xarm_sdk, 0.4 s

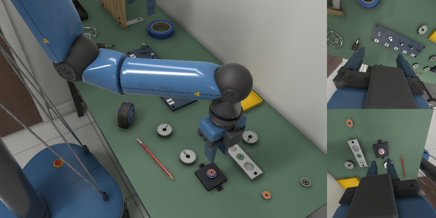R 306 -564 124, 0 0 -100, -98 20 0, 29. L 503 -42 224, 0 0 -100, 0 -100 0, 94. Base. Camera -69 -784 730, 45 50 -74, 74 -67 0
right.set_servo_cartesian([306.0, -563.7, 123.9, 179.9, 0.0, -101.7])
right.set_gripper_position(266)
left.set_servo_cartesian([503.3, -42.0, 223.8, -180.0, 0.0, 0.0])
left.set_gripper_position(850)
base.move(0.0, 0.0, 0.0)

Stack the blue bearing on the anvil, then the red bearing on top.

finish()
